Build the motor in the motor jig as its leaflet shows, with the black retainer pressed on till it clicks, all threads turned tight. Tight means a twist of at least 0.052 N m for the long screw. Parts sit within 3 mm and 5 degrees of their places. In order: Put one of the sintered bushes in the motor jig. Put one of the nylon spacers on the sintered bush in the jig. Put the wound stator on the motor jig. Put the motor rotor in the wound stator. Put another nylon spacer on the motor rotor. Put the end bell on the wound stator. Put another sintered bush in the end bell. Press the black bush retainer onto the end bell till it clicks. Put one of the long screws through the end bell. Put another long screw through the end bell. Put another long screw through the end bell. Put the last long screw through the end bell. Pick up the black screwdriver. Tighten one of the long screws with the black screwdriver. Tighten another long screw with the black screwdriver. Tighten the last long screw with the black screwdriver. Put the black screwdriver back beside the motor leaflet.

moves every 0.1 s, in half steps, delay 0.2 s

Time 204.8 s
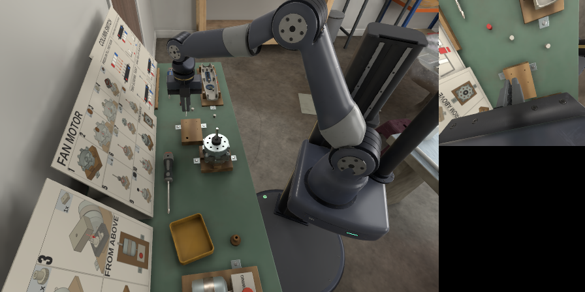C548 R477641420499600500599501511005e545548384

R553456454500530500500
R555474451501534499500
R557488452501536499500
R555496454499534499500
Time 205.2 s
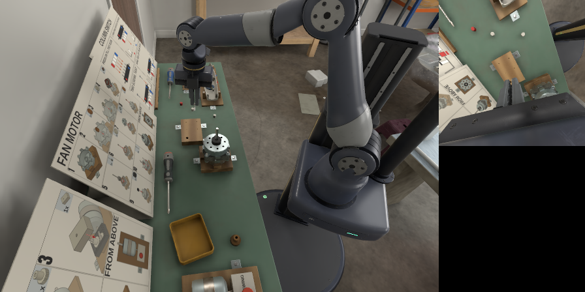C548 R487628412499600500600501490005e556539377

R557496450499534499500
R555496451500534500500
R555498451500534500500
R554500452500534500500
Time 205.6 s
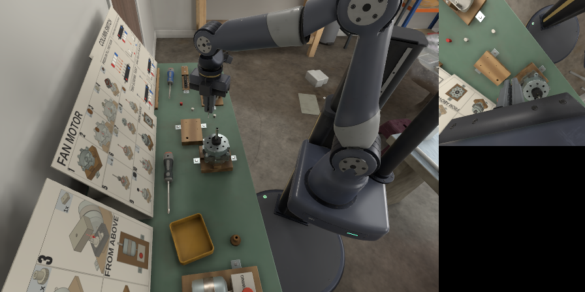C548 R501627400500600501592500461005e571531368

R551504455500532500500
R535514470500522500500
R518522484499512499500
R507518493
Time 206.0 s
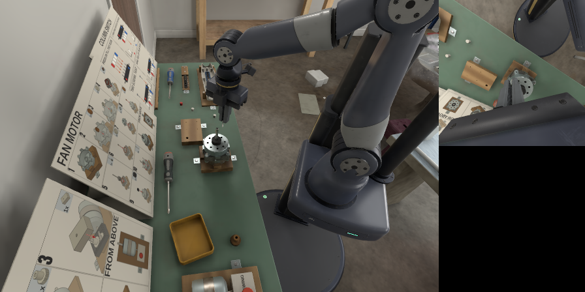C548 R512629391499600501581501441005e580528363

R503510497
R500506500
R500504500
R500504500
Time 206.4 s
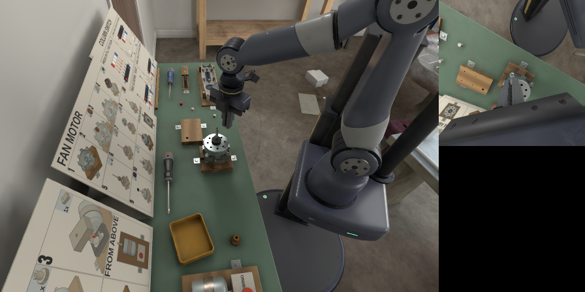C548 R512631390500600500580500440005e580528363

hold
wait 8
R500502500
R501506499
R501510499
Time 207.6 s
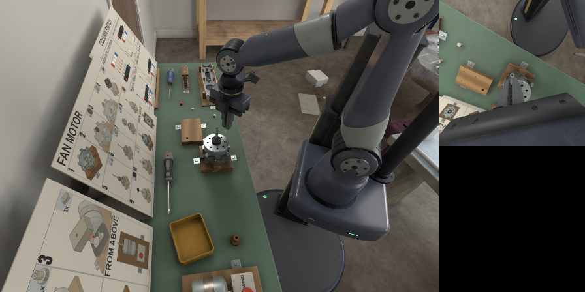C548 R512632390500600500580500440005e579528363

R500510497
R499510499
R500510500
R500512500
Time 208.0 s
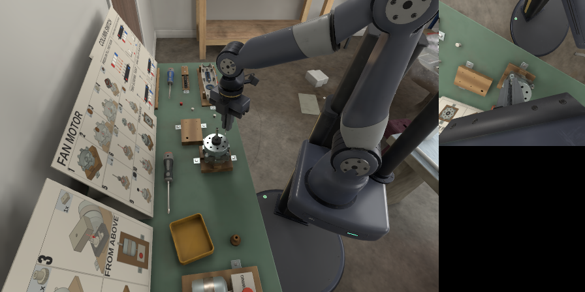C548 R512634390500600500580500440005e578529364

R501512499
R501510499
R500510500
R500510500
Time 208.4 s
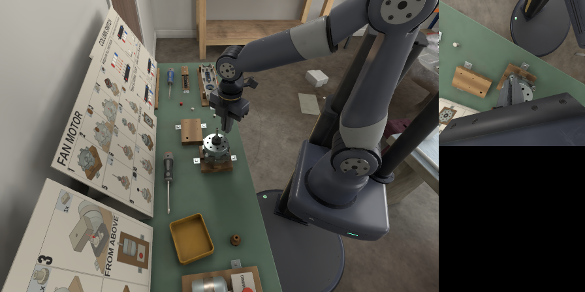C548 R512637390500600500580500440005e577529364

R500510500
R500510500
R500510500
R501512499
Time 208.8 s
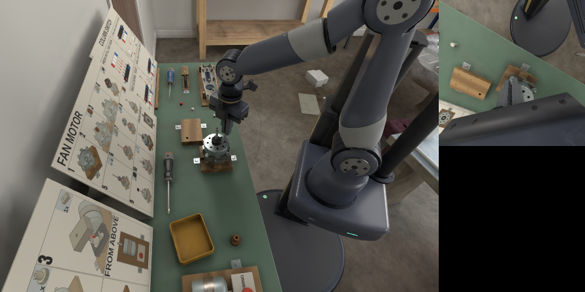C548 R512639390500600500580500440005e575529365

R501512499
R501510499
R500510500
R500512500
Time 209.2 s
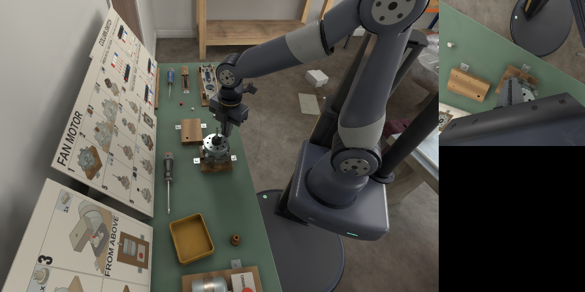C548 R512642390500600500580500440005e574530365

R500512500
R499508499
R500504497
R501500499
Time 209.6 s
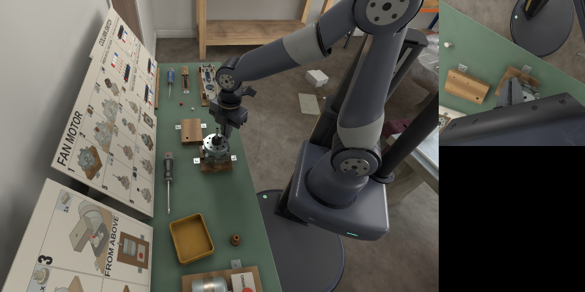C548 R512644390500600500580500440005e572530366

hold
hold
hold
hold
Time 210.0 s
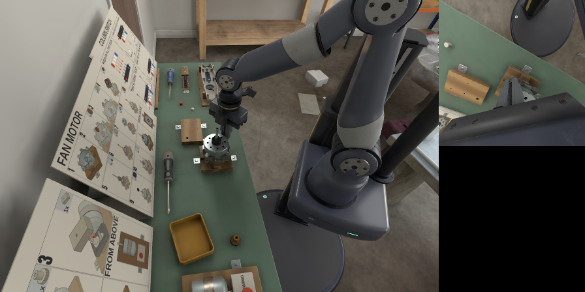C548 R512644390500600500580500440005e572530366

hold
R500500497500500500510
R500500497500500500508
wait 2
R500498500
R500488500
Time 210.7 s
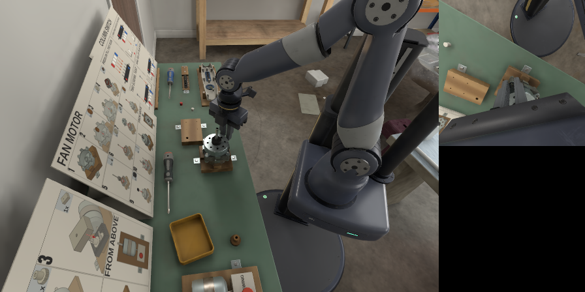C548 R512644390500600500580500440013e572530366

R500474500
R499452499
R497432497500498500531
R485420495500492500500
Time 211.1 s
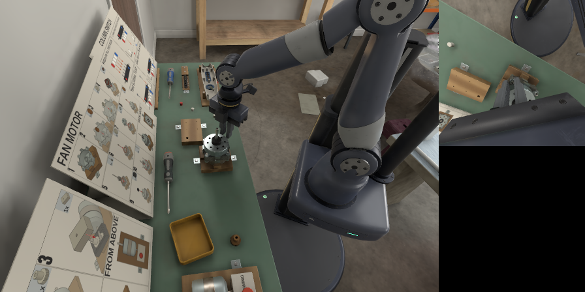C548 R512640390500600500580500440013e574530365

R469422490500484500500
R450436487500476500500
R437458485500470500500
R430478483499466499500
